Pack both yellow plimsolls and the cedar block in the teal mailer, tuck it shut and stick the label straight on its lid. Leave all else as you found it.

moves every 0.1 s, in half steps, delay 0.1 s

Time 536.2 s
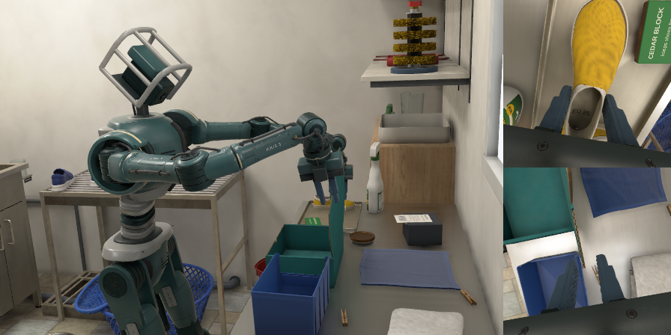C514 R547607596523595521595483475024e463576574 L576653757500600500402500519039e503585768

L446474425500438500500e482478532
Re500498500 L446486423500436500500e488484520
L447490420500436500500e493488511
L445492421500434500500e497490502
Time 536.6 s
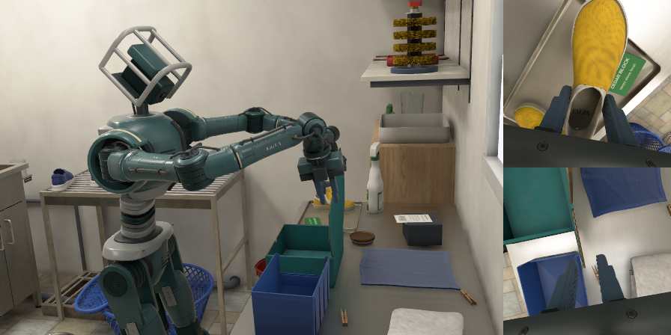C514 R547607596523595521595483475024e463575574 L566645742500600500402500479039e500579775

Re500498500 L446490423500434500500e500488497
L446492423500436500500e505490491
L447488420499436498500
L445494421500434500500
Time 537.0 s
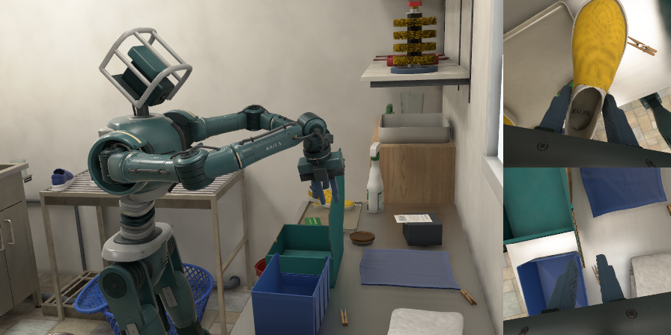C514 R547606596523595521595483475024e463574574 L555643726500600500422500437039e500576775

L446490415500436500500
L447490407500440500500
L450492394499452498500e525488445
L457494384499466498500e530490425
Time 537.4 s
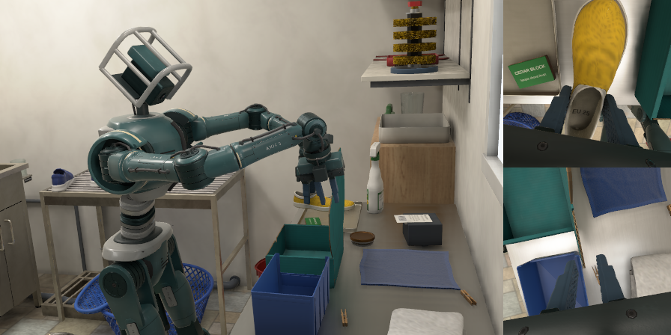C514 R547607596523595521595483475024e463575574 L543641708500600501458501409039e503575769

L466496376500482500500e530494410
L473500376500492500500e527502399
L475500375e519502398
L475498375e513502390
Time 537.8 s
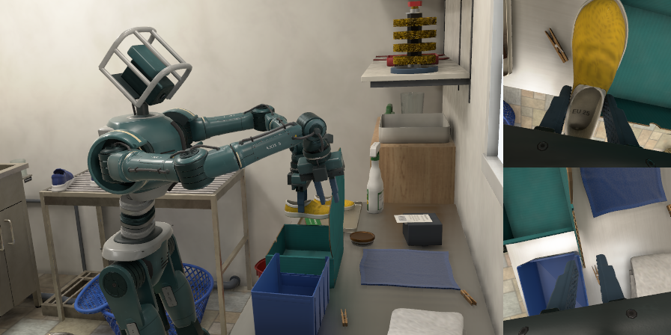C514 R547607596523595521595483475024e463575574 L536640682500600501474501404039e509574750

L475498375e503500391
L473500376
L475498375
L476500379
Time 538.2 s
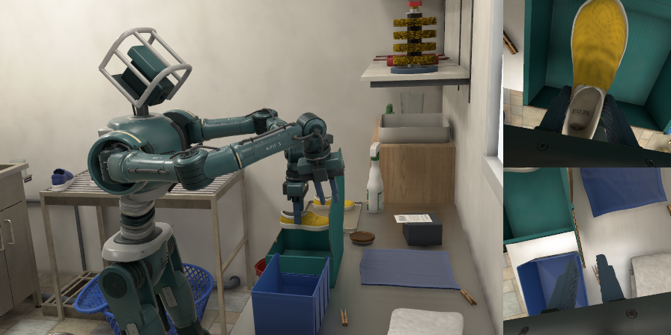C514 R547607596523595521595483475024e463575574 L530641656500600501474501403039e510575726

L479520399
L484546426
L493568462e482538458
L499584488e489542483
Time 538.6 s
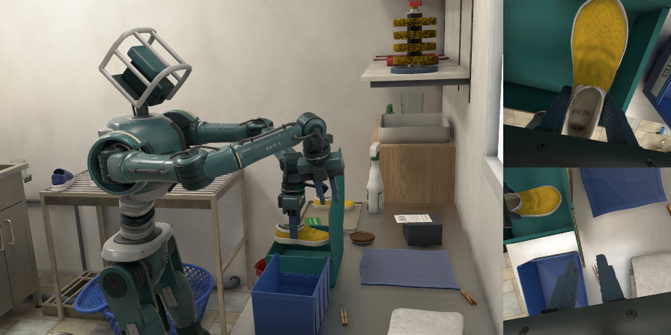C514 R547607596523595521595483475024e463575574 L526645634499600501474501403039e505580704

L501588502e492546493
L500584503e491544492
L500566500e490534490
L500544500
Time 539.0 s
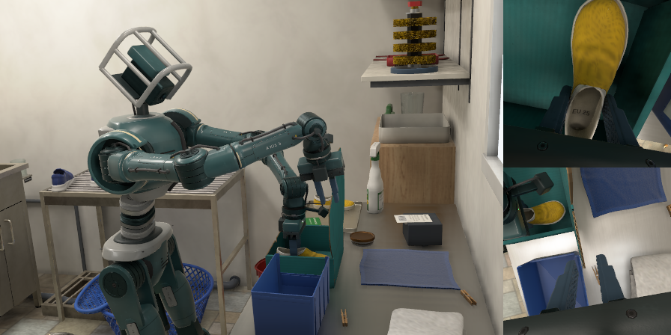C514 R547607596523595521595483475024e463575574 L525663632500600501474500403039e503589701

L501520502
hold
L500500500
hold
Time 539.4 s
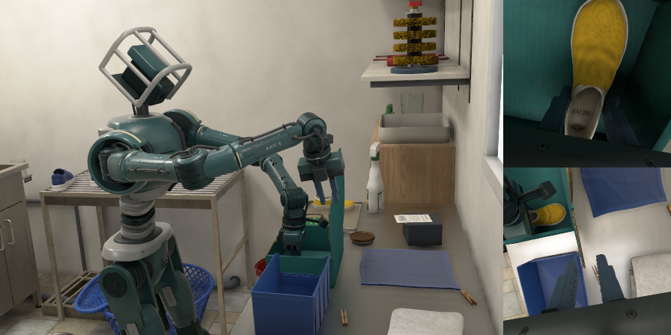C514 R547607596523595521595483475024e463575574 L526669632500600501474501403039e502593700

L500500500500500500510
hold
hold
hold
L500494500
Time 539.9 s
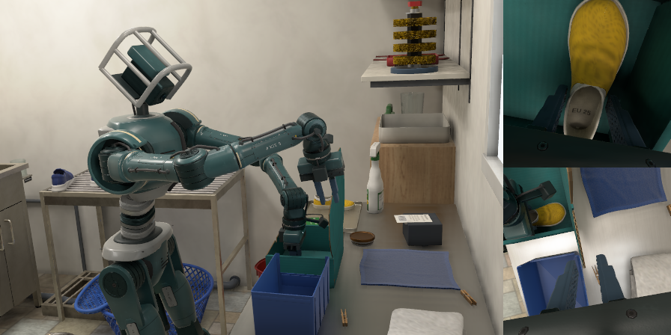C514 R547607596523595521595483475024e463575574 L526669632500600501474501403049e502593700

L500466500
L500432500
L500402503
L498392514500500500514e518434529
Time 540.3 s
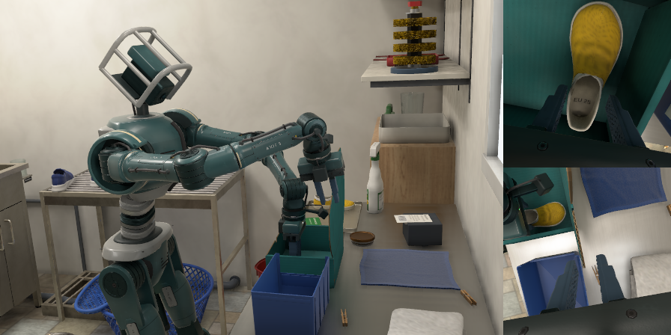C514 R547607596523595521595483475024e463575574 L526659632500600500474500403049e503589701

L510416551e526444561
L521452591e532460595
L529482614e530480612
L531494620e521486614
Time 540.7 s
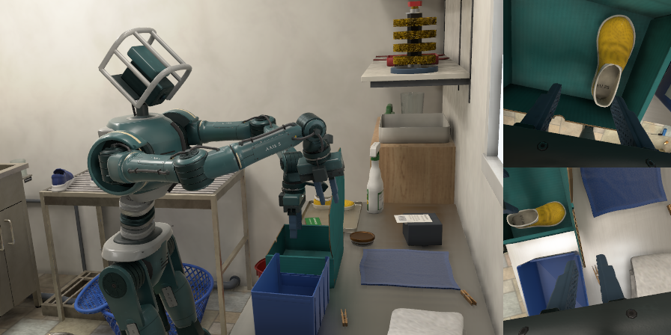C514 R547607596523595521595483475024e463575574 L528644645501600500474500403063e508578714

L533498622e511488614
L531498620
L531498620
L533498619501498502500
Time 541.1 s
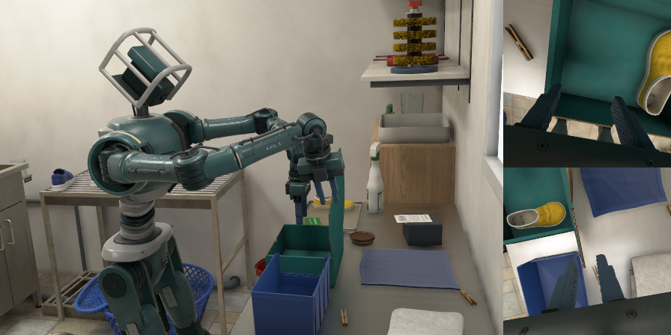C514 R547607596523595521595483475024e463575574 L534643671500600500474500403063e511575738

L531500620e482496596
L531500620e475494594
L531500620e471498586
L529502620e466502583
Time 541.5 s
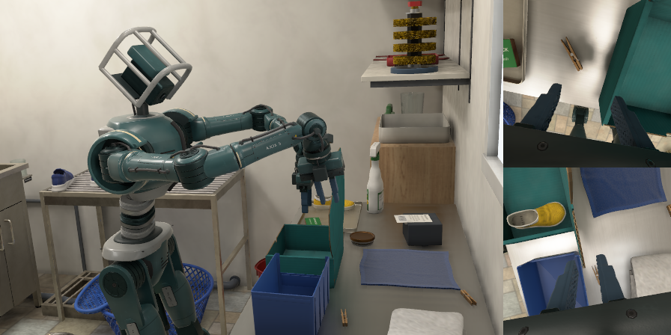C514 R547607596523595521595483475024e463574574 L541643697500600500475500403063e507574759

L529502620e462504578
L529502620500498500500e460506572
L529502620e463502560
L529502620
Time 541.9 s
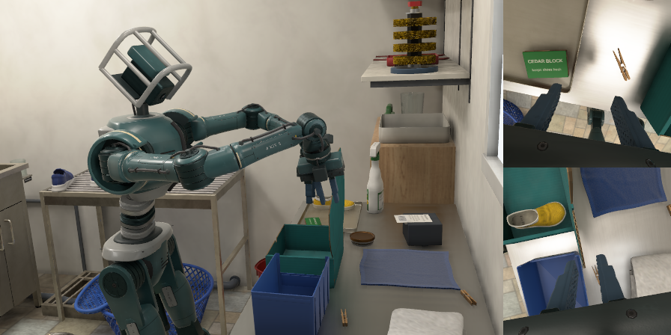C514 R547607596523595521595483475024e463575574 L547643722500600500475500403063e499575776

L529502620
L530504622501498502500
L530504622
L529502620e479504525
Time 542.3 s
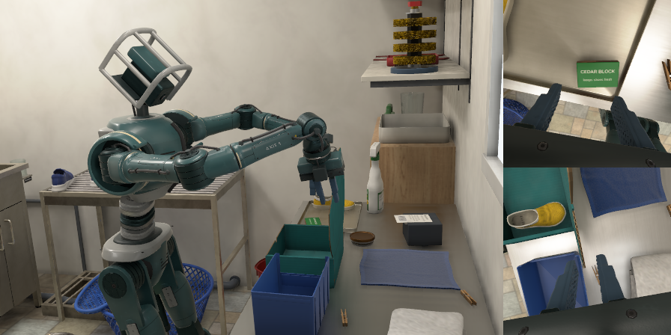C514 R547607596523595521595483475024e463575574 L553644748500600500476500403063e491577786

L527502619e484500518
L529504620e489502511
L529504620e494506505
R500500500 L528504616500498500500e502506496
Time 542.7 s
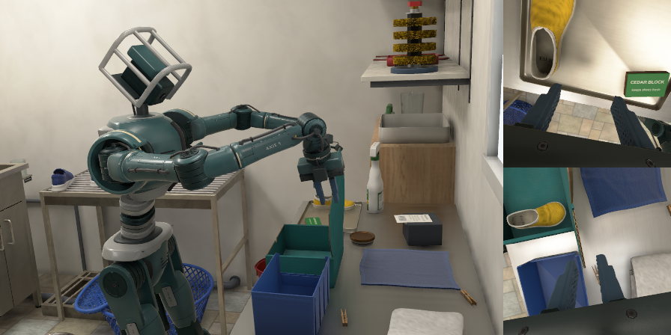C514 R547607596523595521595483475024e463575574 L559644774500600500476500403063e488578790

L523502597
L518500575
L511500540
hold
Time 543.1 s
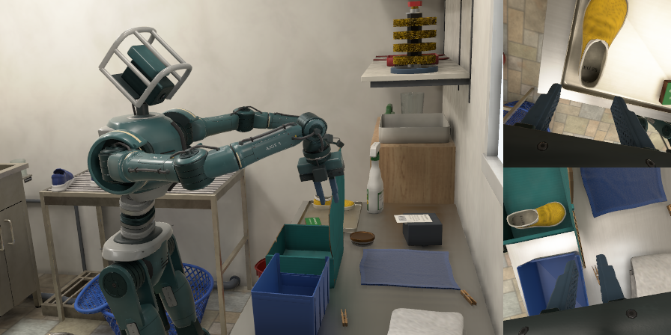C514 R547607596523595521595483475024e463575574 L564645793500600500477499403063e489579789

hold
L500500500
L503504500
L514522492
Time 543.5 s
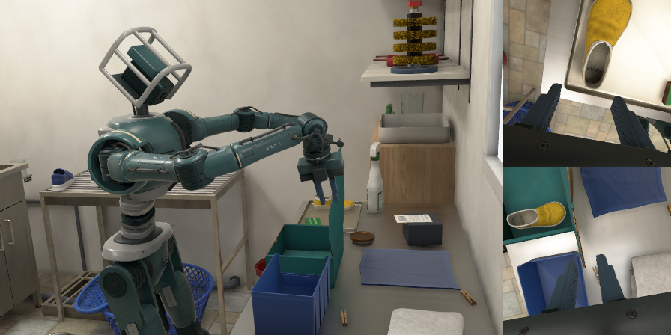C514 R547607596523595521595483475024e463575574 L564645794500600500477500403063e490580788

L528542480
L537562476
L535572477500502500500
L523574487
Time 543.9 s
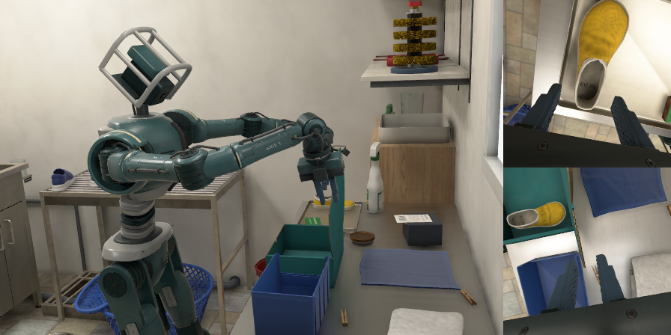C514 R547607596523595521595483475024e463575574 L570655790500600500477500403063e496584781

L511568494
L503552500
L502534499
L500518500
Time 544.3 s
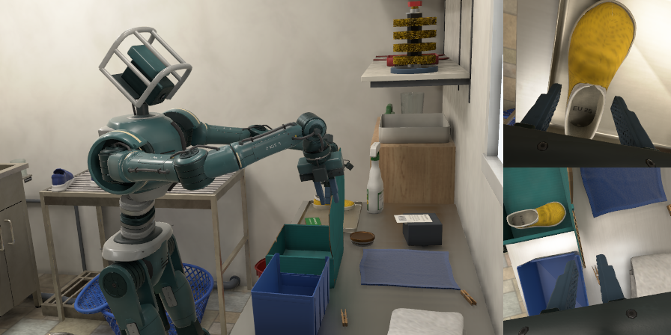C514 R547607596523595521595483475024e463575574 L572668789500600500476500403063e502595769

hold
hold
hold
L501500502500500500465
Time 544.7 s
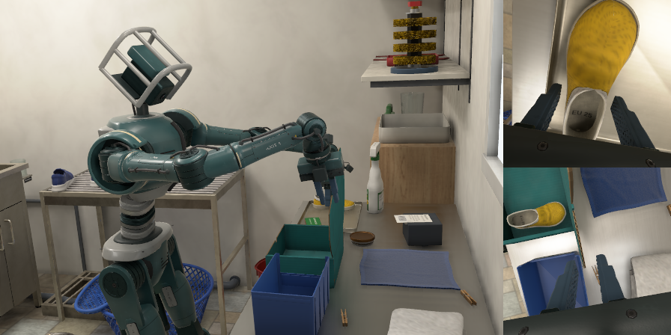C514 R547607596523595521595483475024e463575574 L572669789500600500476500403063e502596767

hold
hold
hold
hold
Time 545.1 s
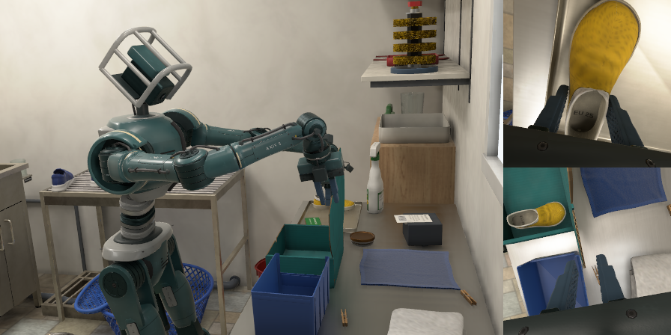C514 R547607596523595521595483475024e463575574 L572669789500600500476500403045e503597765

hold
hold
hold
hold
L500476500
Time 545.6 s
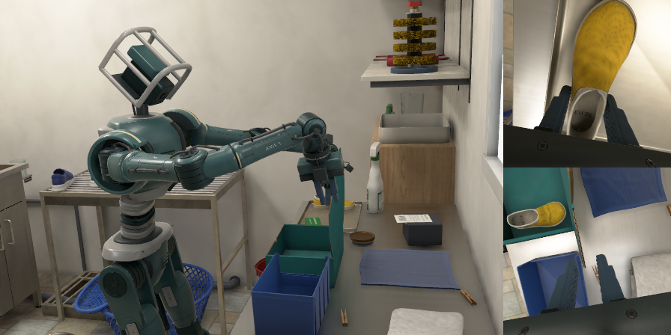C514 R547607596523595521595483475024e463575574 L572669789500600500476500403040e503597765

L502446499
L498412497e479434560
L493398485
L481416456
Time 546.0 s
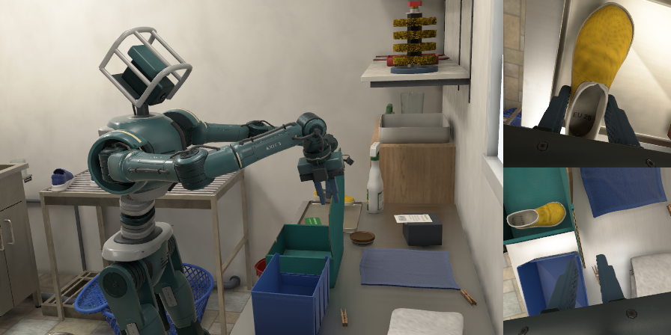C514 R547607596523595521595483475024e463575574 L572659788500600500476500403043e500589774

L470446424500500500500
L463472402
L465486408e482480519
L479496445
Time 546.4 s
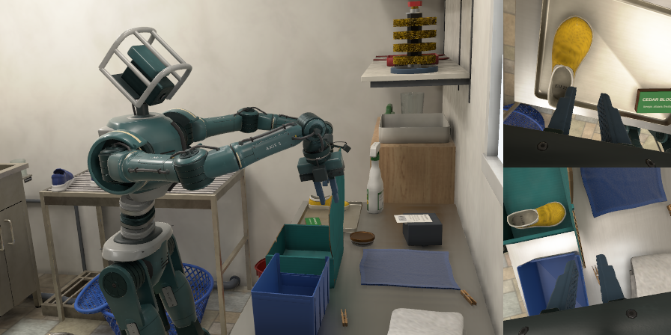C514 R547607596523595521595483475024e463575574 L567646775500600500476500403028e493579785

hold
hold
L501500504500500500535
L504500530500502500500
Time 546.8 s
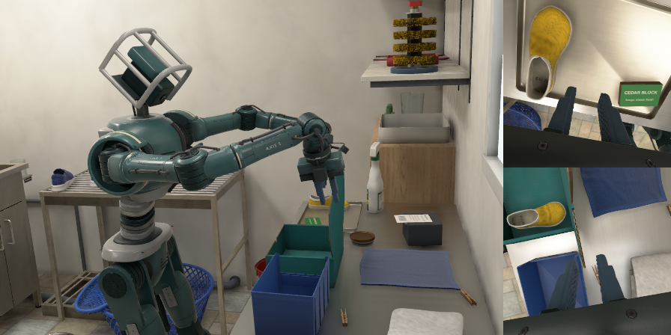C514 R547607596523595521595483475024e463575574 L564645768500600500476500403028e492578785

L507504561500504500500
L510512581498506501500
L512520583498506501500
L508542565500504500500
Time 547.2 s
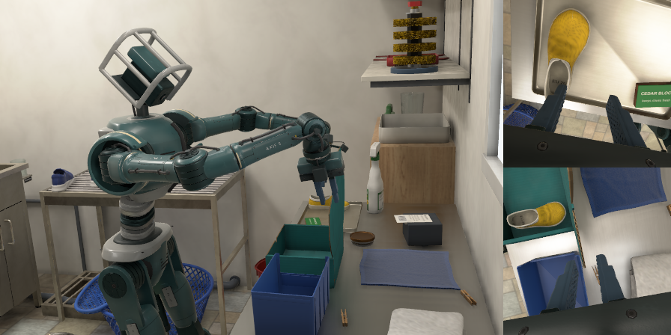C514 R547607596523595521595483475024e463575574 L565646778500600500474500403055e492579786

L506564543502504499500
L503580523
L502582509
L500568500500500500500
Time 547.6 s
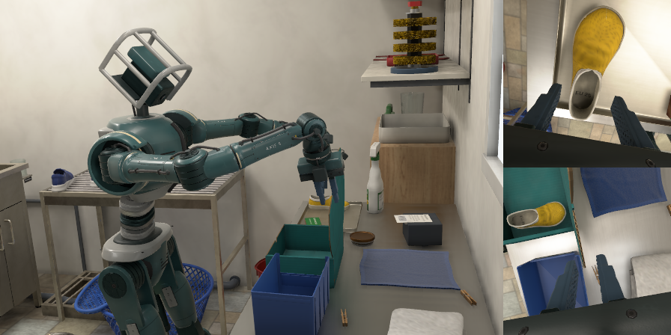C514 R547607596523595521595483475024e463575574 L567658789500600500471500404063e494586783

L499546498e510520484
L500524500e507506489
hold
hold
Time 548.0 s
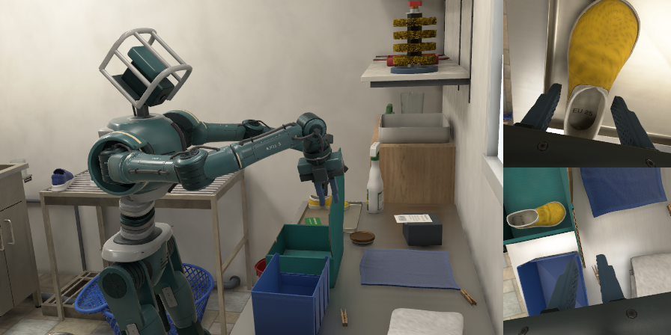C514 R547607596523595521595483475024e463575574 L567669789500600500471500404063e496591780

hold
L498500501500500500465
L500502500
hold
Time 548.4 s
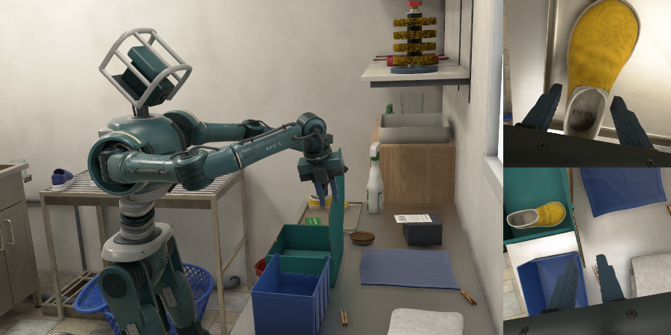C514 R547607596523595521595483475024e463575574 L567669789500600500471500404057e496591780

hold
hold
hold
hold
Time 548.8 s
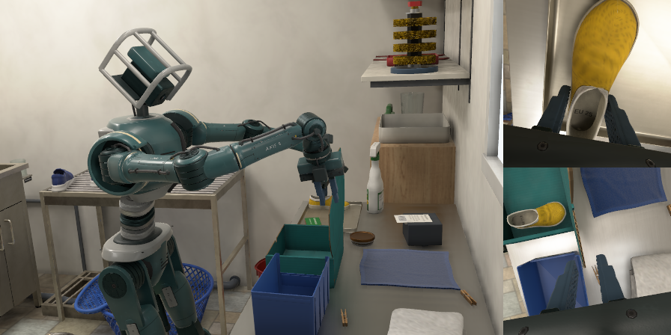C514 R547607596523595521595483475024e463575574 L567669789500600500471500404041e496591779

hold
hold
L500474500
L500444500
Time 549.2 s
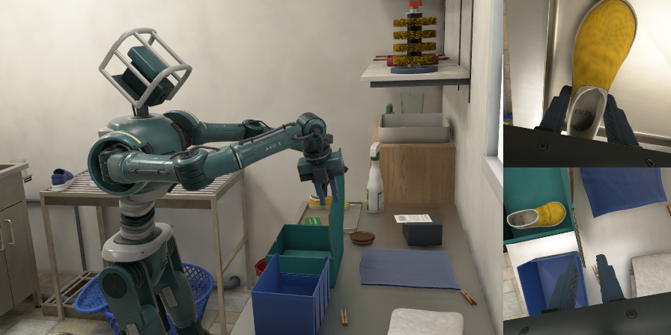C514 R547607596523595521595483475024e463575574 L567669789500600500471500404040e496591779

L499412496
L495398484
L483414447500498500500
Re500498500 L473444411e477464526
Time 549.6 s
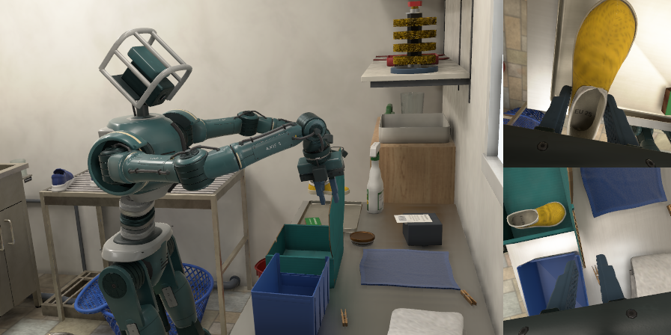C514 R547607596523595521595483475024e463575574 L566651786500600500471500404040e493583785

L466472389e484472515
L463486382
L461492380
L461492380500498500500
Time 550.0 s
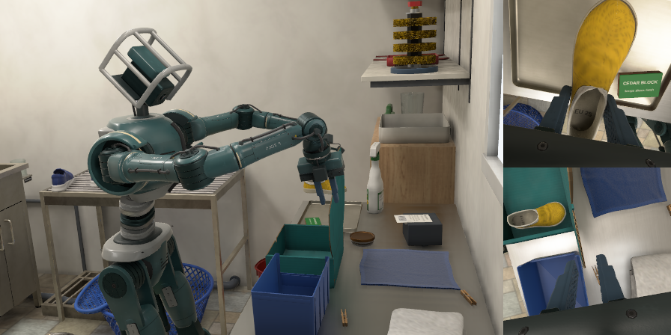C514 R547607596523595521595483475024e463575574 L558645763500600500472500404040e489577789

L461492380
L461492380e523486471
L463492382
L463490382
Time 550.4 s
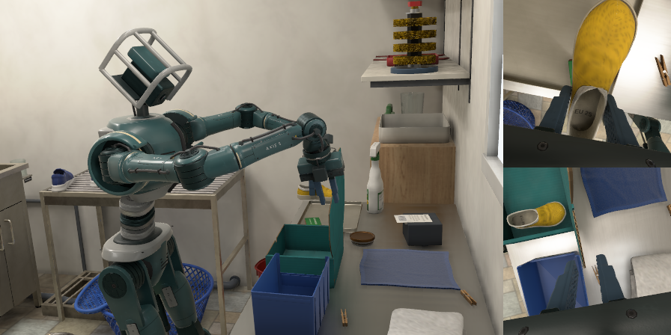C514 R547607596523595521595483475024e463575574 L550643738500600501473501404040e493576785

L463490382497498500500
L463492382e535490444
L466494379e538488432
L470492378500500500500e539490421
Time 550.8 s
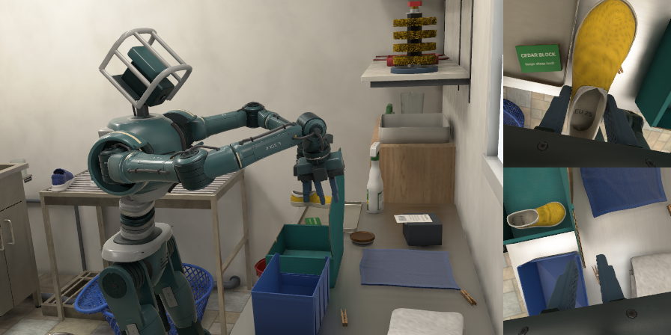C514 R547607596523595521595483475024e463575574 L542641712500600500474500404040e500574775

L474494377e537496412
L479496377e532496406
L482498377e528500396
L484502380e521506397
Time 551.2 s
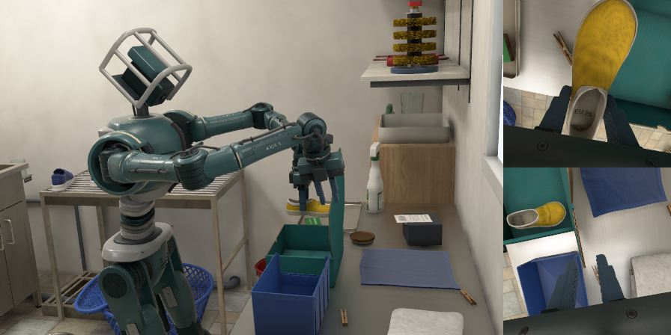C514 R547607596523595521595483475024e463575574 L537640686500600500474500404040e508572756

L488524407e512516419
L493550442e506526447
L498574478e503536475
L502584499e503544490
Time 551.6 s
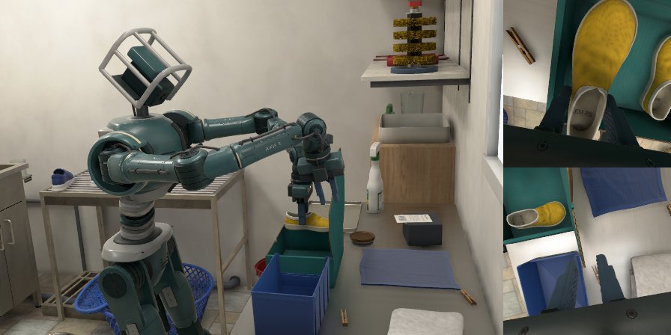C514 R547607596523595521595483475024e463575574 L535647669499600500474500404040e511575738

L501586504e501544492
L500580503
L500564503
L501542502
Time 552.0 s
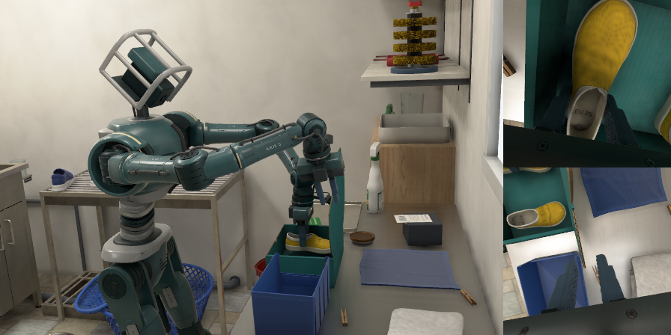C514 R547607596523595521595483475024e463575574 L535665669499600500474500403040e511585736

L500522500
hold
hold
hold
L500498500500500500510
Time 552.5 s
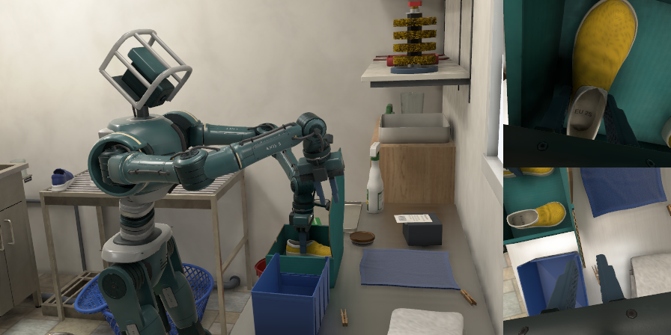C514 R547607596523595521595483475024e463575574 L535669669500600500474500403040e511588735

hold
hold
hold
L500482500
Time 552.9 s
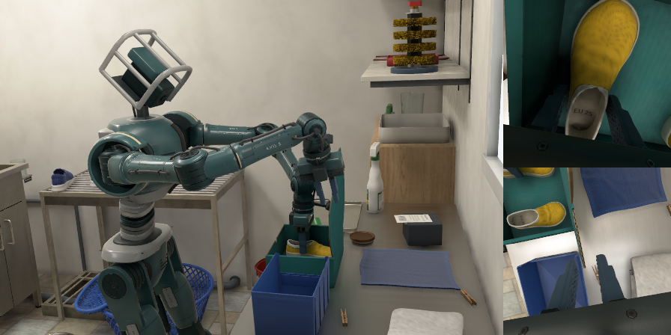C514 R547607596523595521595483475024e463575574 L535669669500600500474500403050e511588735

L500452500
L500418503e502450516
L497394505
L502400529500496500540
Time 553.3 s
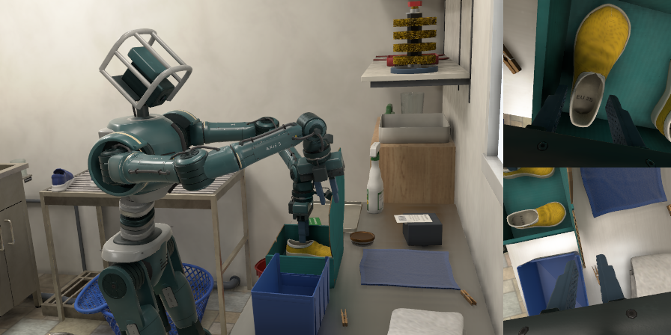C514 R547607596523595521595483475024e463575574 L535657670500600500474500404050e511583737

L513432568500494500540
L524464601500490500540
L526486617500490500533e479486596
L523498619501488502500e474492592
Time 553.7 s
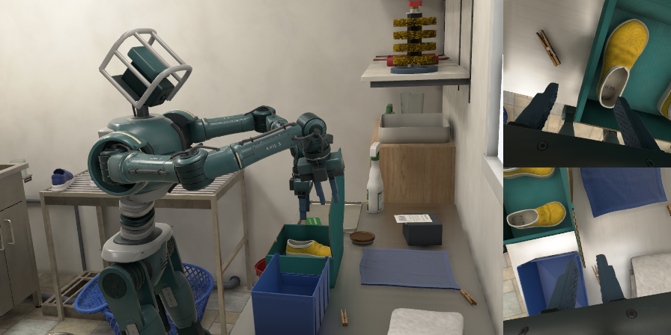C514 R547607596523595521595483475024e463575574 L538644685500600500479500402075e509575750

L519504620501488502500e466498593
L511510621501488502500e463504588
L506514623500486500500
L502518621500484500500
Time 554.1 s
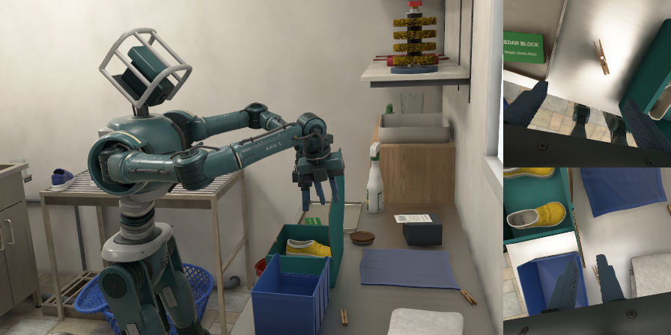C514 R547607596523595521595483475024e463575574 L541645711500600500488500401095e502574770

L499520621502484499500
L497516609503486500500
L497514589501490502500
L499510560501494502500
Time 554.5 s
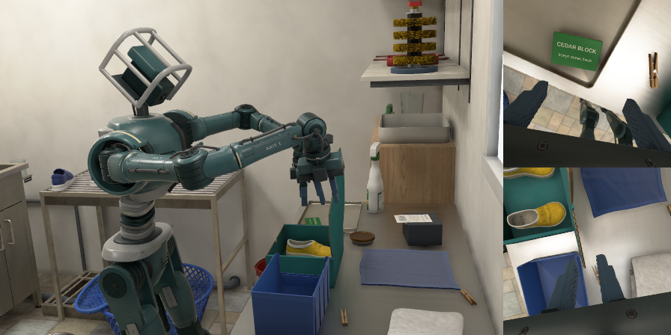C514 R547607596523595521595483475024e463575574 L541648735500600500498500400095e491577786

L501504527500496500500
hold
hold
hold
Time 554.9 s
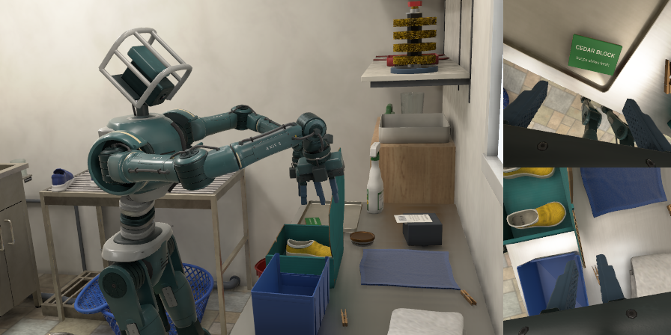C514 R547607596523595521595483475024e463575574 L541649741500600500501500400095e488578790

hold
L503504498500516500475e507492492
L508508497500534500500
L509512495500550500500
L511514494500558500500
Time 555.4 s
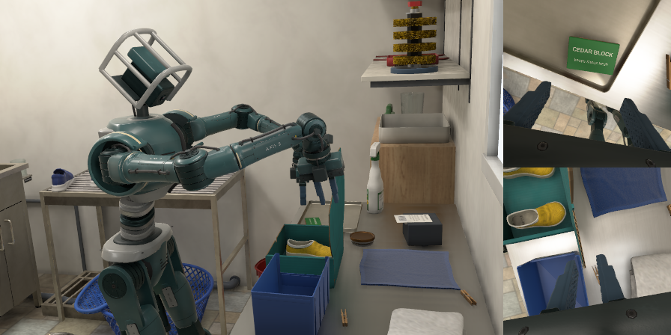C514 R547607596523595521595483475024e463575574 L542650740500600500489500401083e488577789

L513516494500562500500
L513516494500562500500
L511516494500562503500
L512516496498560501500
